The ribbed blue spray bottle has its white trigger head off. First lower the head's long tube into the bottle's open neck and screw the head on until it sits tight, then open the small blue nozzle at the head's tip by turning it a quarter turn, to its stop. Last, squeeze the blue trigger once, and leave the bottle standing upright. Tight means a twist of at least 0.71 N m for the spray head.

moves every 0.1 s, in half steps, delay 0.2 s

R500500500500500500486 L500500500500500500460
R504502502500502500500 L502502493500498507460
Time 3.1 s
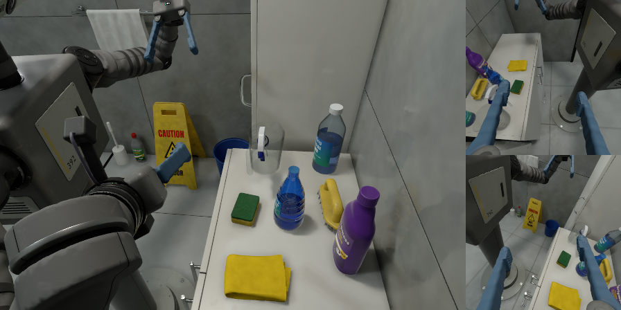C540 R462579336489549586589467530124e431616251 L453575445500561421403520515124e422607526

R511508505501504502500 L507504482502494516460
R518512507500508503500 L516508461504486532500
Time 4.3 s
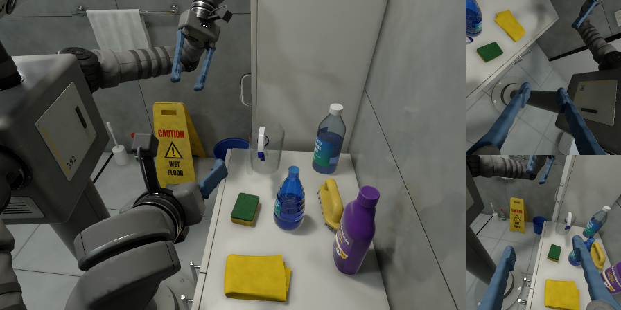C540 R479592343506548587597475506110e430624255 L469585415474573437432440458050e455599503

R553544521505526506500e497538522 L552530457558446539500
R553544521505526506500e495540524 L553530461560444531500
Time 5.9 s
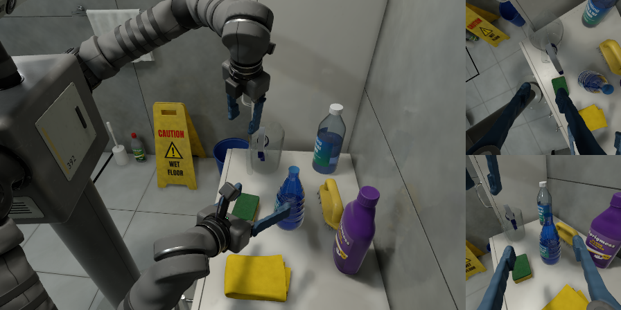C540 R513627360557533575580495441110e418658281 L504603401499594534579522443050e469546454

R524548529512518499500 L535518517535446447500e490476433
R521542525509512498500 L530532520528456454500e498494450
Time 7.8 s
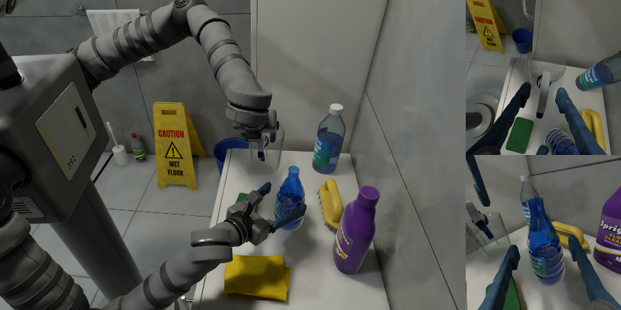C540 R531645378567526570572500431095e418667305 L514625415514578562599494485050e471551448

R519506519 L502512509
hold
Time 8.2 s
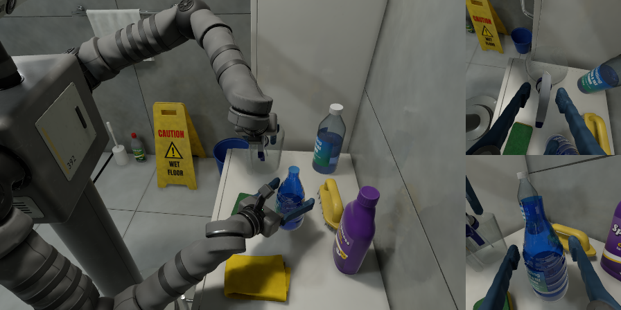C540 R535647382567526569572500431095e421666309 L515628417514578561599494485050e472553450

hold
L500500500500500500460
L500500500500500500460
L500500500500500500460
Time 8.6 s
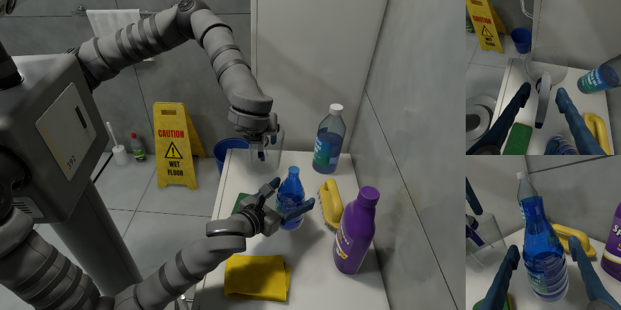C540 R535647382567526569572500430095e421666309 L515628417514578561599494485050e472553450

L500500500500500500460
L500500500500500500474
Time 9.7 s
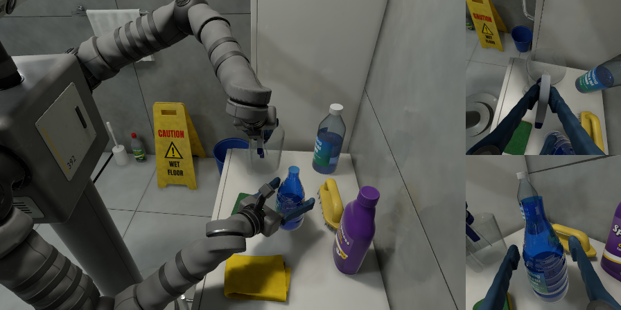C540 R535647382567526569572500431095e421666309 L514620416515580558599491487014e470548451

L487384519469482488500
L489384533463482487500
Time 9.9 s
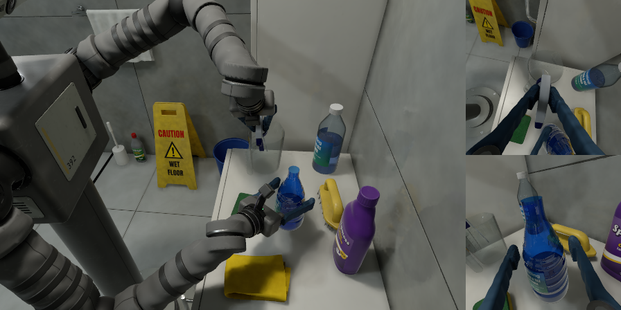C540 R535647382567526569572500431095e421666309 L512610415516583553599487492014e467543455

L491386542462480488500
L492386546460478490500
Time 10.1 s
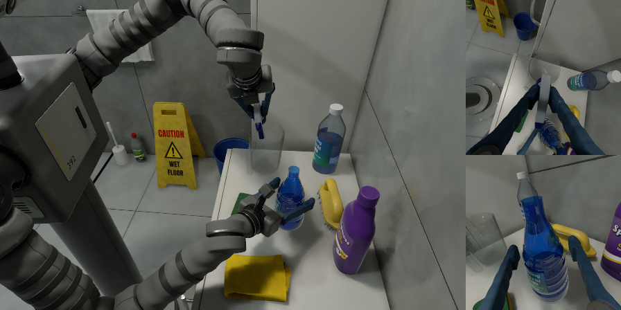C540 R535646382567526570572500431095e421666309 L511599417516588544598482499014e464538464

L494390536460476490500
L501392514458476491500
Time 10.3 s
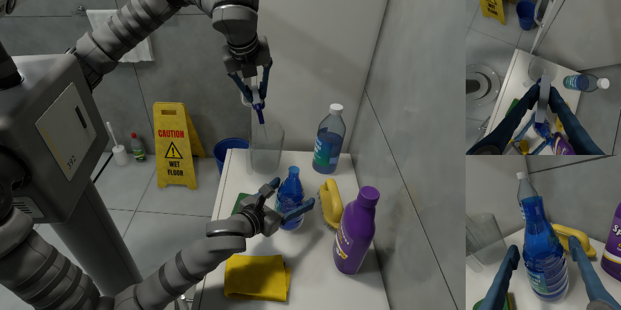C540 R535646382567526569572500431095e421666309 L511589422517593534598479508014e459536472

L510396483461476491500e487490517
L516402451464476494500
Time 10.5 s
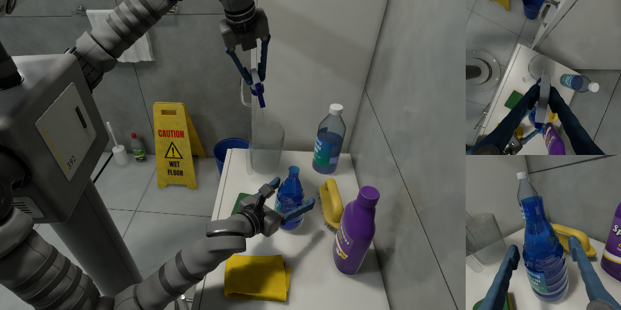C540 R535646382567526569572500431095e421666309 L511579424518596523596478518014e456534478

L523416423465476496500
L525436405468476496500
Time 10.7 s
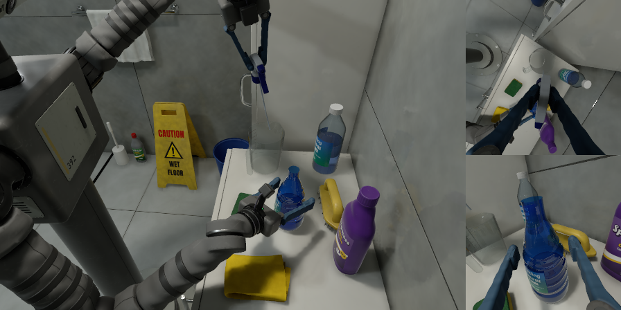C540 R535647382567526569572500430095e421666309 L512570420519597513594479528014e456533478

L529460394473476497500
L529484387476476498500
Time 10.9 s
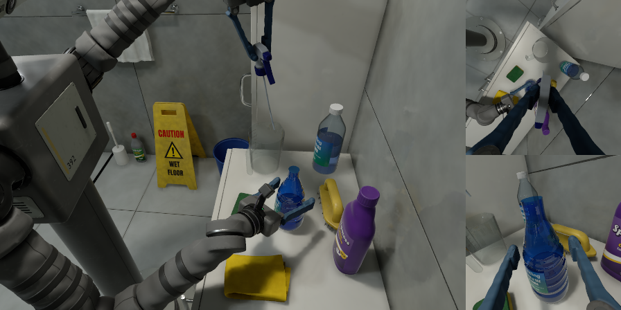C540 R535647382567526569572500430095e421666309 L514563412518598504591482537014e457532472

L527502391482478499500
L523516403484480499500
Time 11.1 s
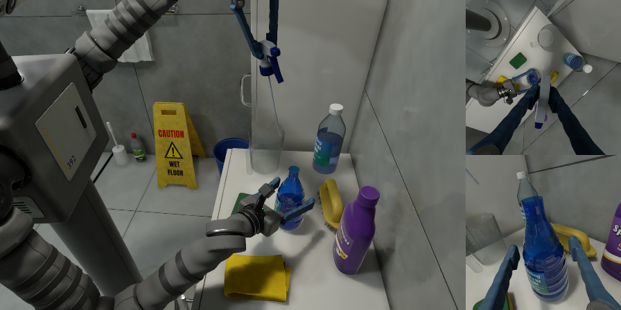C540 R535647382567526569572500430095e421666309 L516561402518598498588484545014e460533464

L517524425489484498500
L511524447492490499500
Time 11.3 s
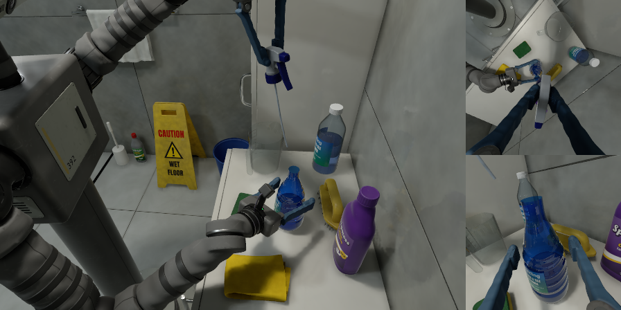C540 R535647382567526569572500430095e421666309 L519562393519598495585487551014e463535458

L506516468494494499500
L504508485
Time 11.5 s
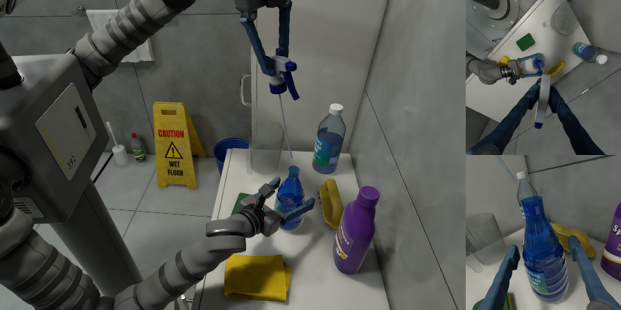C540 R535647382567526569572500430095e421666309 L520564388519598493583488555014e464537454

hold
hold
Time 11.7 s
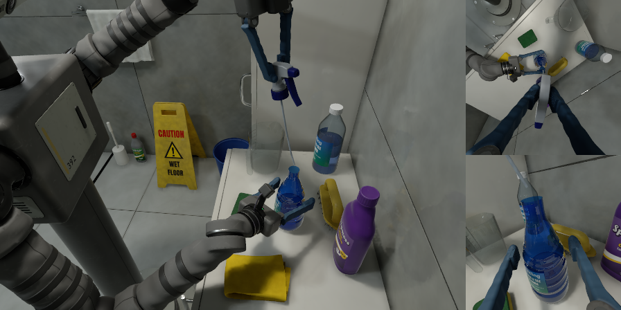C540 R535646382567526569572500430095e421666309 L520565386519598492582488556014e465538453

hold
L504514499500496503500
L511530495501492504500
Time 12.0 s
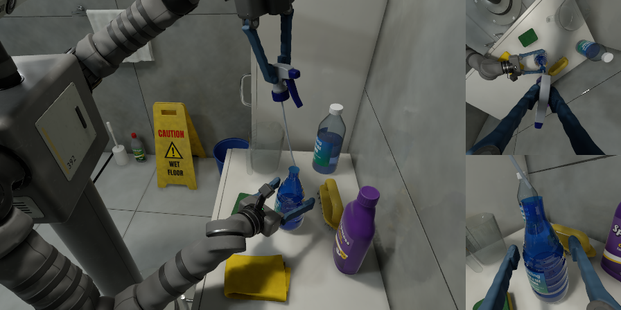C540 R535646382567526569572500430095e421666309 L520565386519598492582488556014e465538453

L523554488501480512500
L535570480501470514500
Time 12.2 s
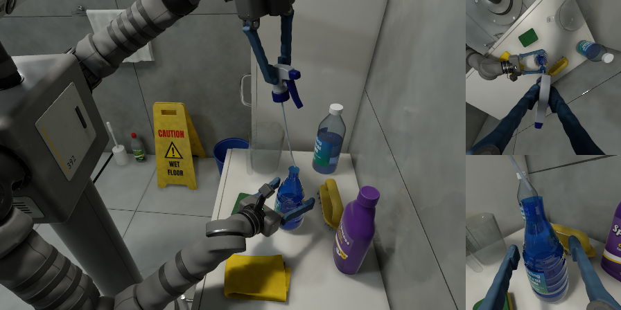C540 R535646382567526569572500430095e421666309 L521567386518598492581490558014e466539453

L542588476503460518500
L544600475503454518500
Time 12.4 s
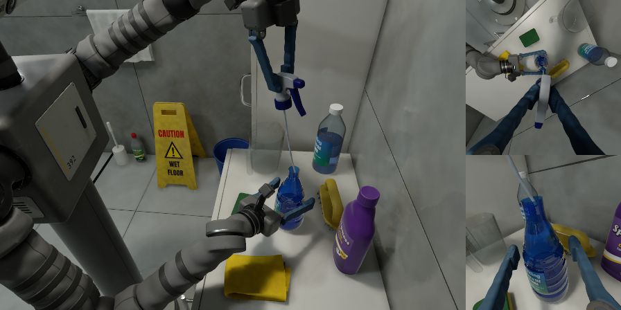C540 R535646382567526569572500430095e421666309 L524573384514599494576493564014e467542449

L537608480505452516500
L531614485503452515500
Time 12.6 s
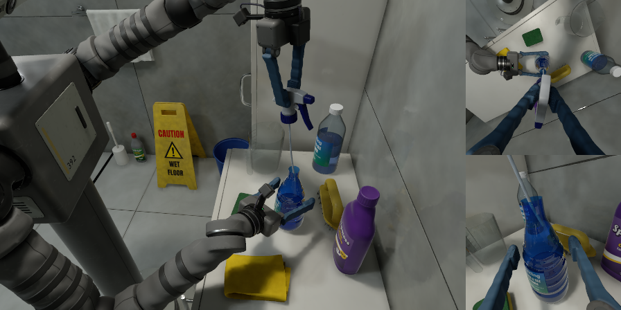C540 R535647382567526569572500430095e421666309 L528582382509600496567497574014e469546442

L523610491503456510500
L515604494502464506500
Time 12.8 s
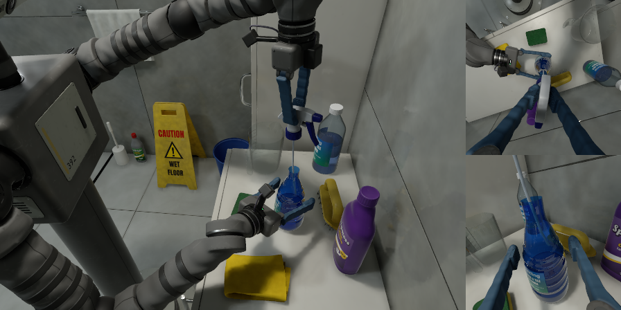C540 R535647382567526569572500430095e421666309 L531592380504600499555499583014e471552437

L508586497501472504500
L503568498500480503500
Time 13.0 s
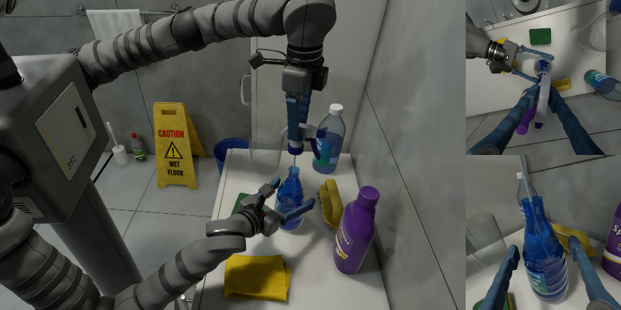C540 R535647382567526569572500430095e421666309 L532602379501600500544500590014e473557435

L502540499501488502500
hold
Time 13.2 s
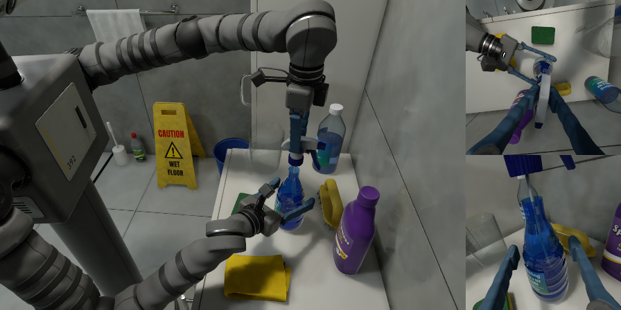C540 R535647382567526569572500430095e421666309 L533608379500600500538500593014e474562436

L500504500
hold
